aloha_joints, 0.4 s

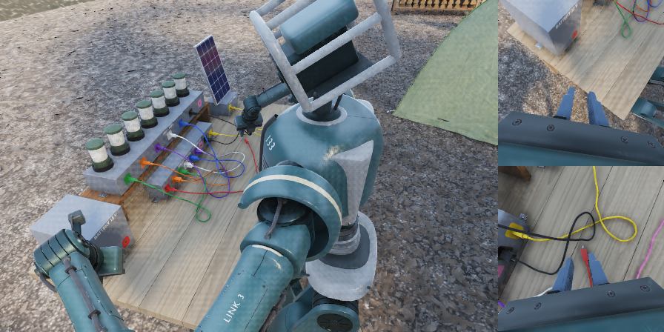R joints 75 88 -103 106 48 -58 91, 395 -547 61, 30 -39 -87, -81 -58 -2, 29. L joints 81 83 -78 114 106 -70 -36, 417 310 223, 21 -42 -88, -91 -42 -1, 25. Torso joints 417. Base. Camera -23 609 813, 27 -75 -61, -95 -30 -5
[1.421, 1.450, -1.364, 1.993, 1.853, -1.223, -0.634, 0.23, 1.306, 1.542, -1.800, 1.854, 0.830, -1.020, 1.596, 0.26, 0.417, 0.000, 0.000, 0.000]

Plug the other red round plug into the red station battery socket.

[1.421, 1.450, -1.364, 1.993, 1.853, -1.223, -0.634, 0.23, 1.288, 1.532, -1.811, 1.832, 0.815, -0.991, 1.590, 0.26, 0.417, 0.000, 0.000, 0.000]
